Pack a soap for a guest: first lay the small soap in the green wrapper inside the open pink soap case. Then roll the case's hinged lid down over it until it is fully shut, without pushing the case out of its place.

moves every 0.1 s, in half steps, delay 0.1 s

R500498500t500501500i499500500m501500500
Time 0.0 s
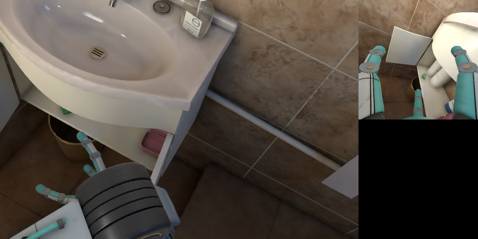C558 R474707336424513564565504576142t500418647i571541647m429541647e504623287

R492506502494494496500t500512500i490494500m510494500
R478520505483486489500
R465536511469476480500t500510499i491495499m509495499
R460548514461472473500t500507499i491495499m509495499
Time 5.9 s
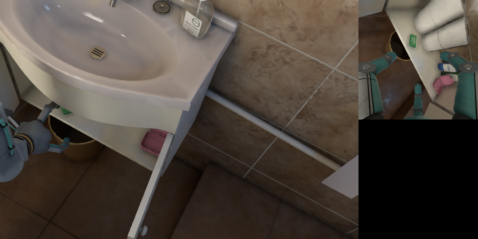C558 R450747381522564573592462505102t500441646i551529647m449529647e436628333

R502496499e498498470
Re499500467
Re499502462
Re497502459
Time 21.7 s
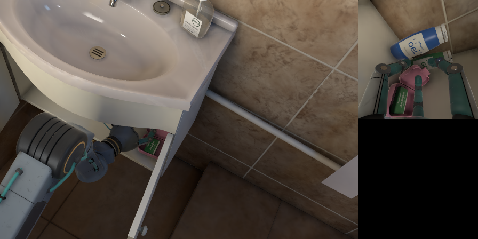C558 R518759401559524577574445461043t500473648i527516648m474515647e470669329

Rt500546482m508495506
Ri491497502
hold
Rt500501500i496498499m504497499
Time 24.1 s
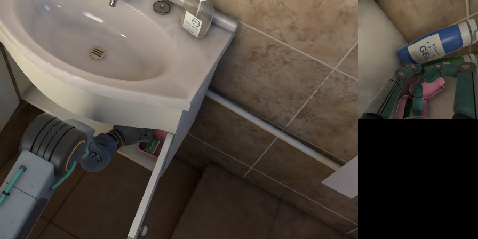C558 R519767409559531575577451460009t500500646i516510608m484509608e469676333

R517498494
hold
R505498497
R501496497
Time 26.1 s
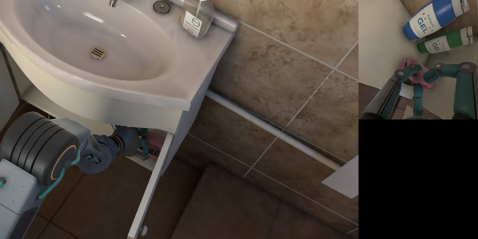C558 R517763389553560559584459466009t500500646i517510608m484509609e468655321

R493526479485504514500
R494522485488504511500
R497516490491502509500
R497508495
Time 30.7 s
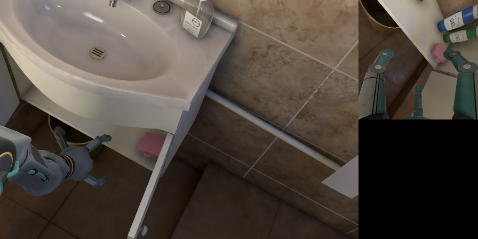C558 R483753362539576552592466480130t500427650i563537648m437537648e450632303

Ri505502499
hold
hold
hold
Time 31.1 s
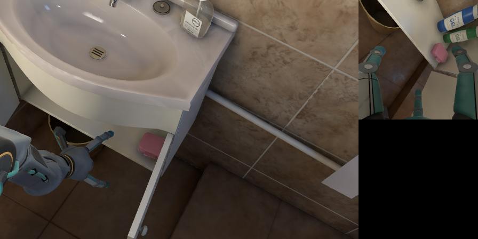C558 R483753362539576552592466480142t500418646i571541646m430541647e450632303

hold
hold
hold
hold
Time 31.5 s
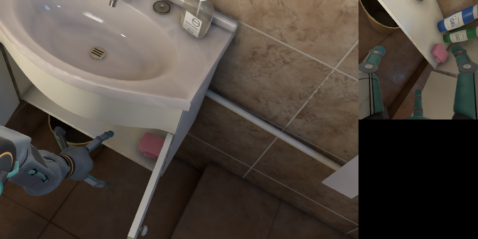C558 R483753362539576552592466480142t500418646i571541646m430541647e450632303

done
